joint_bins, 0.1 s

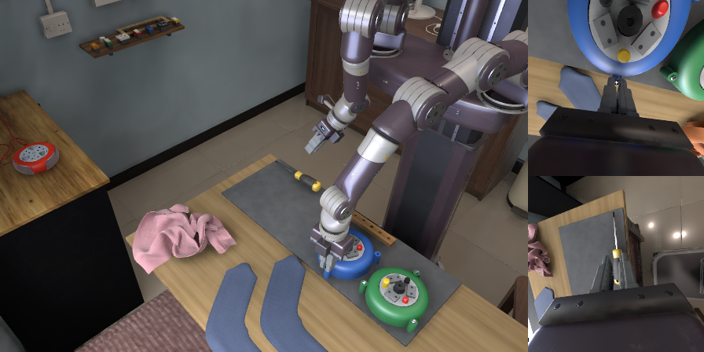R joints -18 32 68 102 -134 42 69, 285 -227 127, 29 -40 -87, -95 -6 -30, 16. L joints -13 81 13 51 0 34 17, 548 81 64, 1 0 -100, -8 100 0, 8. Torso joints 870. Base. Camera 1125 474 976, -50 -55 -67, -74 67 0

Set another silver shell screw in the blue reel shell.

128 128 128 128 128 128 128 41 128 129 127 126 128 129 128 0 128 128 128 128
